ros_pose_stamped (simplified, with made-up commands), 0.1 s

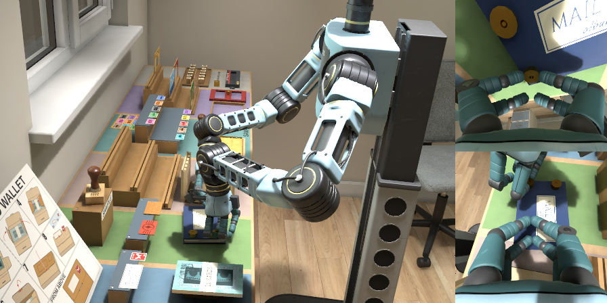R 379 140 44, -18 68 -71, 97 25 0, 0, tips 18 -6 130, 19 7 130, -19 9 130, -19 -5 130. L 325 255 14, -17 3 -99, -19 -98 0, 16, tips 19 16 109, 19 -16 109, -19 -11 106, -19 12 107. Base. Camera 208 1393 795, 10 -90 -42, -99 -13 6
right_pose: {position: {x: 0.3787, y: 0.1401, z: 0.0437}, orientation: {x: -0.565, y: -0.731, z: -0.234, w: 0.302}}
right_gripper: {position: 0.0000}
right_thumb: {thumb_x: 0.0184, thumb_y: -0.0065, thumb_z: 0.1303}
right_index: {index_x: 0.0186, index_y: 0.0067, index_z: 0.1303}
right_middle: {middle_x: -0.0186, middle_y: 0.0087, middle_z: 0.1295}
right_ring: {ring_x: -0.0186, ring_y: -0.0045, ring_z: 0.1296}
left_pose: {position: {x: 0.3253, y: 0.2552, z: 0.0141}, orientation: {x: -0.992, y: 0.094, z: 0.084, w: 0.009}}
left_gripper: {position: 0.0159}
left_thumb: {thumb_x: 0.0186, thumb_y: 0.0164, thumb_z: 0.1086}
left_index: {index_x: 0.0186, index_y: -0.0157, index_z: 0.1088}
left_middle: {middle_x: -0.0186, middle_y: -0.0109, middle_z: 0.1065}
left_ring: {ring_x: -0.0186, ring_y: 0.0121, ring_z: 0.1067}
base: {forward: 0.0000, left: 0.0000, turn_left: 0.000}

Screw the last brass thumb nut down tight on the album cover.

right_pose: {position: {x: 0.3785, y: 0.1397, z: 0.0414}, orientation: {x: -0.565, y: -0.731, z: -0.233, w: 0.302}}
right_thumb: {thumb_x: 0.0184, thumb_y: -0.0051, thumb_z: 0.1290}
right_index: {index_x: 0.0186, index_y: 0.0034, index_z: 0.1287}
right_middle: {middle_x: -0.0186, middle_y: 0.0062, middle_z: 0.1289}
right_ring: {ring_x: -0.0186, ring_y: -0.0016, ring_z: 0.1286}
left_pose: {position: {x: 0.3313, y: 0.2670, z: 0.0133}, orientation: {x: -0.911, y: 0.402, z: 0.080, w: 0.036}}
left_gripper: {position: 0.0004}
left_thumb: {thumb_x: 0.0186, thumb_y: 0.0109, thumb_z: 0.1056}
left_index: {index_x: 0.0186, index_y: -0.0082, index_z: 0.1043}
left_middle: {middle_x: -0.0186, middle_y: -0.0083, middle_z: 0.1050}
left_ring: {ring_x: -0.0186, ring_y: 0.0096, ring_z: 0.1051}
base: {forward: -0.0001, left: -0.0001, turn_left: 0.000}
